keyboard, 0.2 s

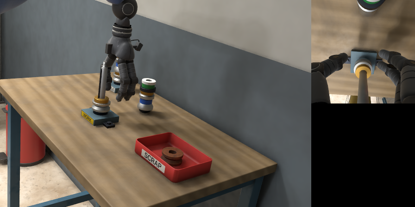R -75 403 1164, 0 100 -1, 62 0 -79, 71, tips 0 -47 176, 15 46 178, -15 46 178. Camera 497, 5 35 94, 99 -14 0

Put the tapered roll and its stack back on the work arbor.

> d26 f13 w17
